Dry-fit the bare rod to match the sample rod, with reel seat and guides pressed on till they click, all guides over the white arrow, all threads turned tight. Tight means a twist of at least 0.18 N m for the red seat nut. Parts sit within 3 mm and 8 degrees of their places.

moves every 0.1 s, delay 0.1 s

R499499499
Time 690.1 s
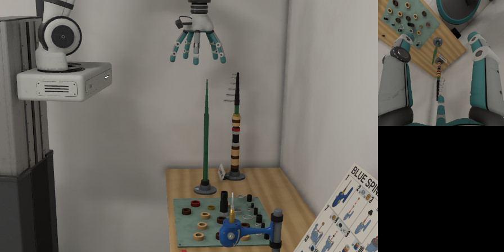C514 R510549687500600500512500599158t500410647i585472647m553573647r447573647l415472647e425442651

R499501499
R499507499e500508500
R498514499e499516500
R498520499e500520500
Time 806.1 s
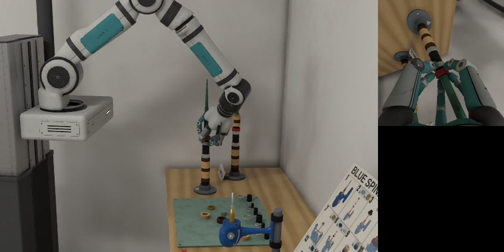C514 R519618683462575553456434561030t500477647i522493647m513519647r487519647l480493647e470499645

R499500500500494500500t500504497i492502496m496493496r504494496l507503496
R498500500500500500500t500505497i490502495m495491495r506493495l508504495
R497500499500509500500t500504498i491502495
R496500498501520500500i491503495r506494496l508504495
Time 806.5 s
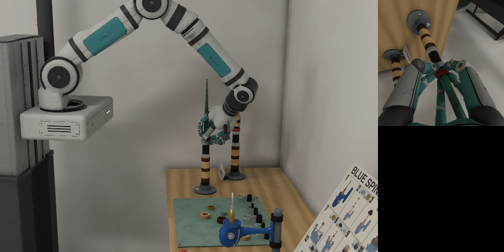C514 R519618683455575547448434555026t500480646i520493647m512518647r487517647l481493647e472502647

R494500497501534499500t500504498i490504495m495491495r506493496l510504495
R492499498500546499500t500505498i489504495m493491495r506491495l512503494
R492499499500549500500t500506497i488505493m492491494r506489494l513503493
R493500500500545500500t500507497i487506493m491491494l515504492
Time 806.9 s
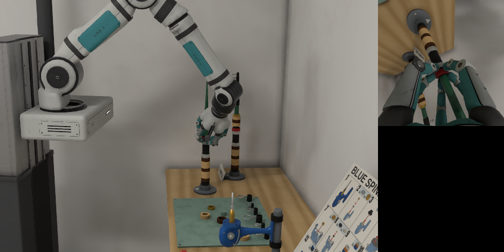C514 R518618683482575563479434572024t500480645i519493646m513516646r489518646l481494647e463492642

R493500500500541500500t500508496i487507492r506487492l516505491
R494500501500534500500
R495500501500528501500
R496500501500526501500i487507493m490491494r505485492l517504491
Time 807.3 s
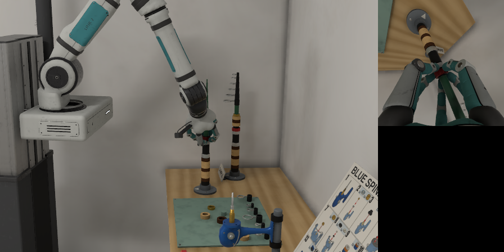C514 R517618683522575562524434571024t500480645i518493646m512515645r490518646l480494647e452483642

R496500502500526500500
R496500502500524499500m490491494r504483492l517503491
R497500501500521500500
R497500501500520500500t500507497i489507494m491493495r506487493l516503492
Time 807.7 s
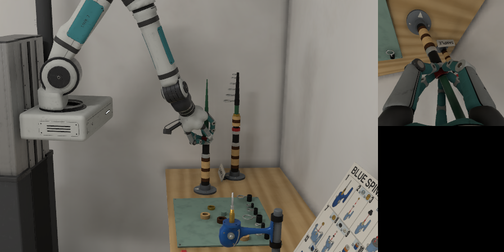C514 R516618683543575550549434557024t500481645i518493646m512515645r489518646l480494647e445479646

R497500500500512500500t500503499i495503498m496497498r502493497l507501497
R498500499500501500500t500499500i500499500m499500500r501500500l499500500
R500500498500491500500m500501500r500500499
R502500498500483500500t500499500i501499500m500501500r500500499
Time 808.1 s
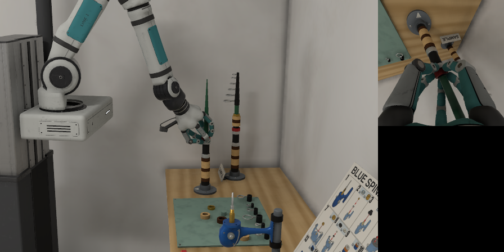C514 R516618684551575542558434548026t500480645i519493646m512516646r488519647l479494647e442478649

R502500498500480500500t500499500m501501500r500500499l500500499
R502500497500477500500t500498500i502500500m501502500r500501500l499499500
R503500498500474500500t500493500i506498500m504505500r497505500l494498500
R503499498500473501500t500488500i510497500m507509500r494508499l489497499
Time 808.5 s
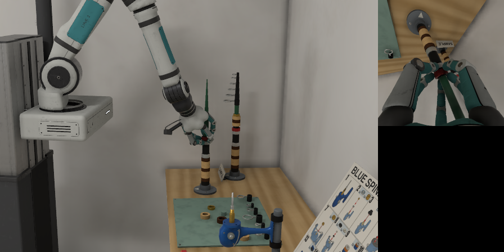C514 R516618683537575555541434563029t500478645i520492646m513518646r487520647l478493647e447480645

R503499498500471501500t500496501i503500501m502503501r498501500l497499500
R503499497500466500500i502500500m501501501r499500500l499500500
R504499498501462500500t500499501m500500501r500499500l501500500
R504500499501458500500t500501500i497502500m498498500r501497500l504501500
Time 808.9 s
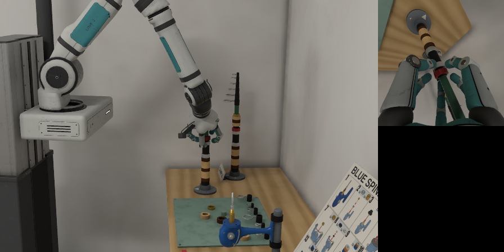C514 R517618683508576565509435575042t500471646i526491647m517523647r483524647l472491647e456486642

R504500500500456500500t500505500i494503500m496495500r503495500l507502500
R504499501500459500500t500509500i491503500m494492500r505492500l509503500
R503499501500466500500t500510500i495502500m497496500r503496500l505502500
R501499501500477500500t500505500i499500500m498497500r503496500l506502500
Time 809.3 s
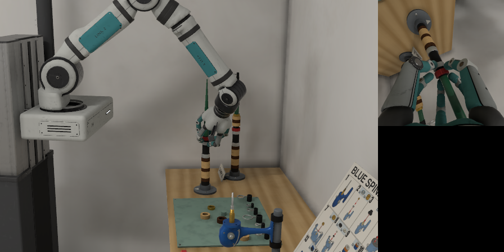C514 R519618683467575557463434565032t500476647i521493647m514519647r486519647l478493647e468497644

R500500501500487500500t500501499i495501498m498496498r502498499l503501499
Rt500503497i490502495m495491495r506493496l508503496
R498500499500501500500t500504497i489503494m494490494r506493495
R497500498500511500500t500505497i488503494m494490494l508503495
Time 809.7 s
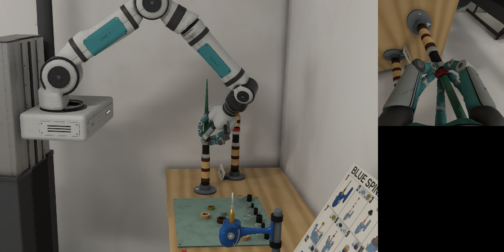C514 R519618683454575548448434555027t500479646i521494647m512519647r487517647l481493647e472502647

R496500498500523499500m494489495r507492495l509504495
R494500497500537499500t500505498i487504494m494489494r507491495l511504494
R492500497500547500500t500506498i487505493m492489494r507490494l512504493
R492500499500548500500t500507497i486506492m491489493r507489493l514504492
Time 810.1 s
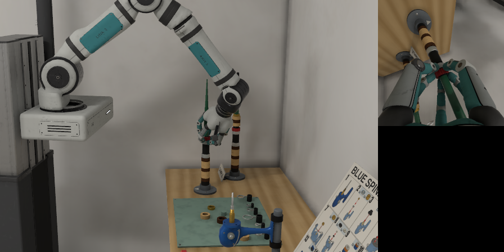C514 R518618683473575560469434569025t500480645i519493646m513516646r488517646l480494647e467496643

R493500500500545500500t500508496i486507492m490490493r507487492l516504491
R494500500500540500500m489491494r507486492l517504491
R495500501500533500500i486508492r506485492l516504491
R495500501500528500500m489492494l517504491
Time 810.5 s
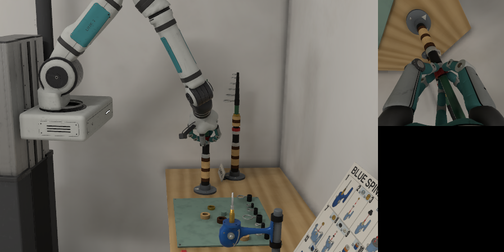C514 R517618683515575564518434573024t500480645i518493646m513514645r489518646l480494647e454484642

R496500501500526500500
R496500501500526500500
R497500501500524500500i488508493m488493495r505482491l517503491
R497500501500521500500
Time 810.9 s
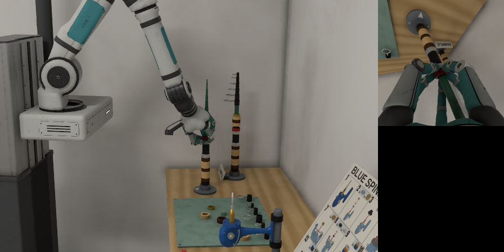C514 R516618683540575553545434560024t500480645i518494646m512514645r489519647l479494647e446480645

R497500501500519500500m488494495r504482491
R498501500500513500500
hold
Rt500507497i489506494m488495495r504481490l519504490
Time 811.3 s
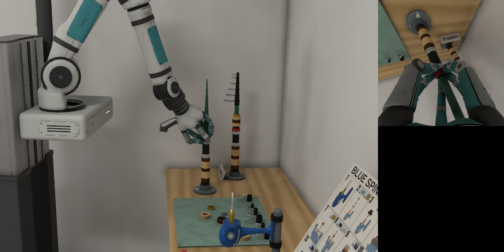C514 R516618684552575541559434546024t500481645i517495646m512514646r489519647l479493647e442478649

R499501498500501501500
hold
hold
R500500498500497500500t500505497i492504495m492495496r506486492l515503492
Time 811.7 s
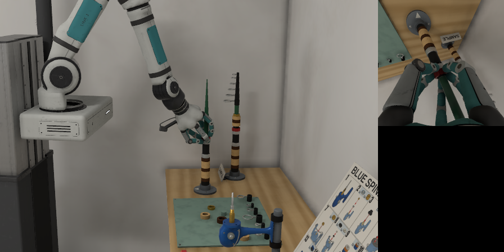C514 R516618684552575540560434546024t500481645i517495646m511515646r488519647l479493647e442478650

R500500497500493500500t500502499i497502498m496499498r502494497l506501497
R501501497500488500500t500499500i500499500m500501500r501501500l499500500
R502500497500483500500i500499500r500501500
R502500497500480500500t500499500i500499500m500501500r500501500l499500500
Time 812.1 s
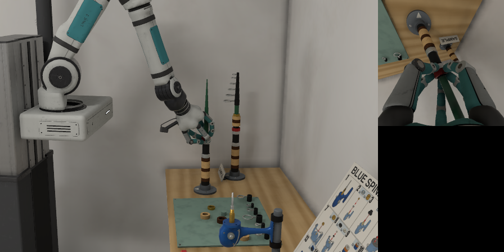C514 R516618684548575545554434552026t500480645i518496646m512515645r487519647l478493647e444479648

R503500497500477501500t500499500i500499500m500501500l499500500
R503500497500474501500t500498500i502499499m502502500r499502500l497500500
R503500497500472500500t500493500i508497499m505506500r496505499l494498500
R503500497501471500500t500496500i505498499m503503500r499501499l499500499
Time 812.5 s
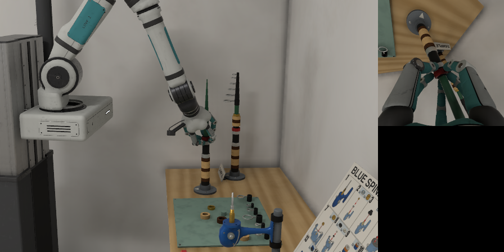C514 R517618683529576559534435568029t500478646i520495646m513517646r487521647l476493647e449482644

R504499498501466500500t500495501i505498501m503504501r498502500l498499500
R505499498500460500500t500499501i501499501m500501501r500498500l502500500
R505500499500455500500t500503501i497500501m498498501r502496500l505501500
R505500501500453500500t500508500i493502500m497496500r503495500
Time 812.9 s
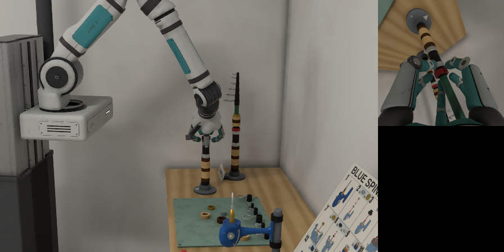C514 R518618683496575566495434575039t500472646i526492646m516522647r485523647l474492647e460489641

R504499501500457500500t500505500i495501500m497496500r503495500l505502500
R503499501500463500500t500501500i495501500r503495500l505502500
R501499502500474500500t500501499i499500499m499498499r501498499l501500499
R500500501500485500500t500505498i494502497m496494497r504495497l505502497
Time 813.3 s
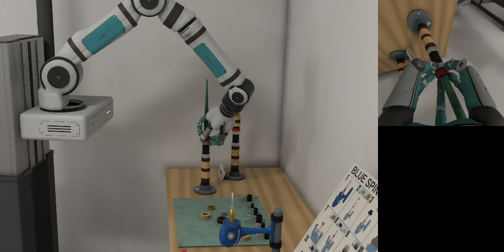C514 R519618683457575550451434557030t500477647i521493647m514519647r486518647l480493647e471501646

R499500500500494500500t500507497i490503495m494491495r506493495l508503495
R498499499500500500500t500506497m494491495r506493495
R497500498500511500500r507493495
R496500497500523500500t500505498i490503495m494492495r507492495l509503496
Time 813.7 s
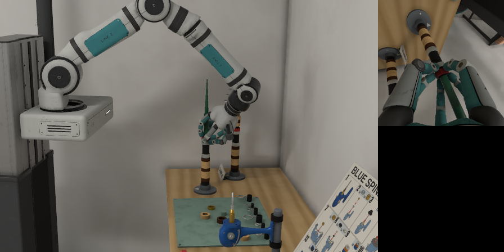C514 R519618683450575543444434550025t500480645i520493646m512518646r487516646l481494646e473504648

R494500497500537499500t500506497i489504494m493491494r507490494l510503494
R492500497500549499500t500507497i488505494m492490494r507489494l512503494
R492500498500551500500i487505493m491491494r507487493
R492500500500546500500t500508496m490492494r508487492l513504492
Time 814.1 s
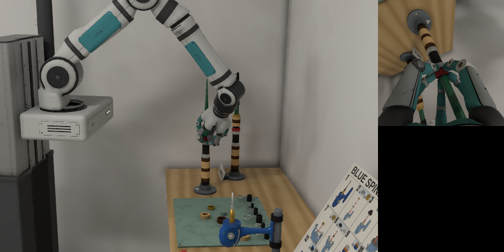C514 R518618683479575562476434571024t500481645i519493646m513515645r488517646l481494646e465493642

R493500500500541500500i488506493m489494495r507486492l514504492
R494500501500535500500
R495500501500529500500r506485492
R496500501500526501500i489506494m488495495r505484492
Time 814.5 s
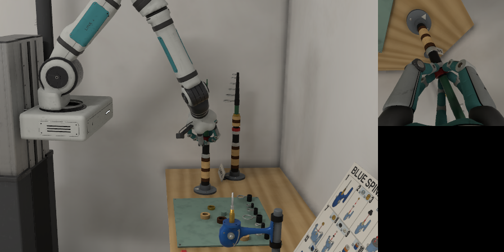C514 R517618683520575563522434572024t500481645i518493645m513515645r489518646l481493646e452484642

R496500502500526501500
R497500502500524500500m488496495r504482491
R497500501500522500500
R497500501500521500500i491505495m488497496r503482491
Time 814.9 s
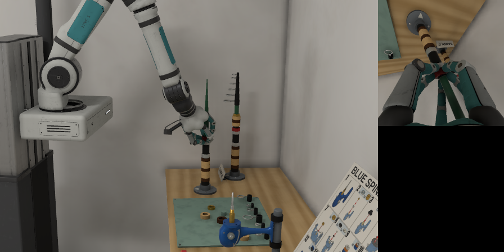C514 R516618683541575551548434558024t500481645i518494645m513515645r489519647l480493646e446480646

R498500501500516500500t500505498i495503497m494497498r504490495l509503496
R499500500500505500500t500501500i499500500m499499500r502499500l502500500
R500500499500494500500t500499500i501499500m501500500r501501500l500499500
R502500498500486500500l500500499
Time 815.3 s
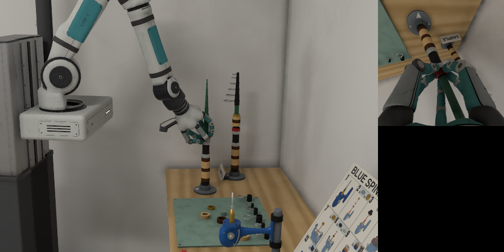C514 R516618684551575541558434548025t500481646i518495645m513515645r487519647l480493646e442478649

R503500498500481500500t500499500i501499500m500501500r501500499l499500500
R502500498501479500500t500498500i501499500m500501500r500501499l498500500
R503500498501476500500t500495500i504498500m502504500r498504500l496499500
R503500498500473500500t500490500i509497500m505508500r494507499l491498500
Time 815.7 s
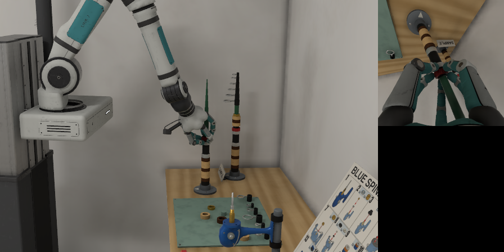C514 R516618683539575553544434561029t500479646i520494645m514517646r487520647l478492646e446480645

R503499497500473500500t500486501i512496501m507512501r493508500l488497500
R503499498500470500500t500497501i503499501m501503501r498500500l498500501
R504499499500464500500t500503501r501497500
R504499498500458500500t500501500i499501500m499499500r501498500l501500500
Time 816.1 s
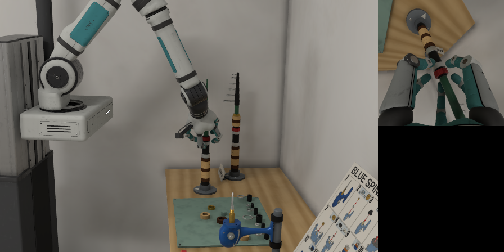C514 R517618683513575564515434574049t500467646i529490646m519526646r482527647l469490646e454485642

R505499499500454500500t500502500i497501500m498498500r502497500l503501500
R505500501500454500500t500505500i495502500m497496500r503495500l505502500
R503500502500459500500t500509500i491503500m495493500r505492500l509503500
R502499502500466500500t500511500i496501500m494492500r503495500
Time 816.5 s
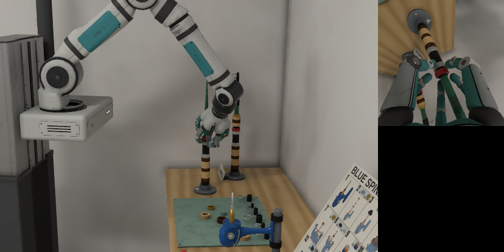C514 R519618683470575559465434567040t500472647i525492646m516523646r484522647l473491647e468497644

R501499501500477500500t500505500i495502500m497496500r503495500l506502500
R500499500500488500500t500501499i498501499m499498499r502498499l502501499
Rt500504497i493502497m496493496r505494496l505502497
R498500500500503500500t500507496i489503494m493488493r509490493l510504494
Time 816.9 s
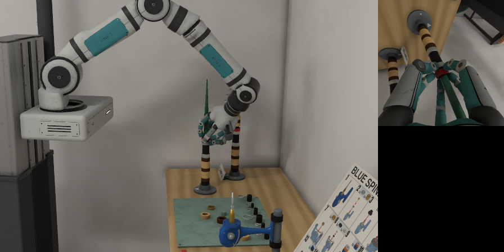C514 R519618683451575544444434550029t500478647i521493647m513520648r486518648l480493647e473504648

R497500498500514500500t500510495i486505492m491486491r511487491l514505492
R496499497500527500500i486505492
R494500497500541500500t500508496i487506493m490487492
R492500497500550500500m489489492
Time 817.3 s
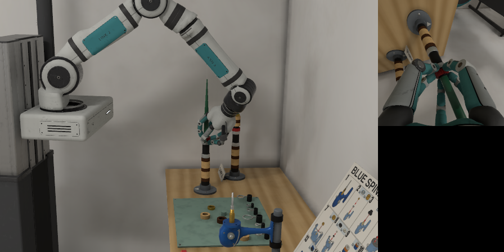C514 R519618683461575553455434561025t500481645i519493646m514517646r488518646l482494646e470500645

R492499498500549500500i488507493r508485491
R492500500500544500500m488492493r507485491
R493500501500539500500i489508494m487493494r506485492
R495500501500533500500m487494494r505483492l514503493
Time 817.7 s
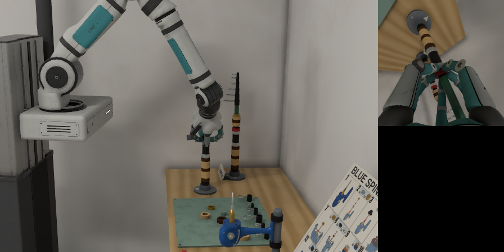C514 R517618683505575566506434575025t500481645i518493645m514514645r490519646l481494646e457487641

R496500501500528500500
R496500502500526500500t500507497i490508494m487494494r504482491
R496500502500525500500
R497500502500523500500i491508494m486495494r503481491
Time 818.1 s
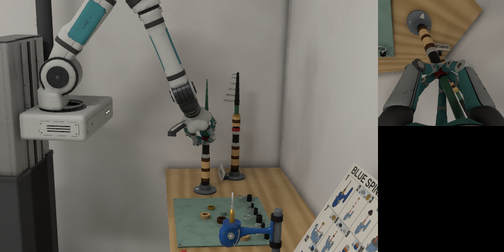C514 R516618683533575557538434565025t500481645i517493645m514515645r490520647l480494646e448481644

R497500501500521500500
R498500501501520500500i492506495m488494495r504481491l514503493
R498500501501513500500t500503498i496503498m494497497r502491496l507501497
R499500500500502500500t500499500i500499500m500499500r502501500l500499500
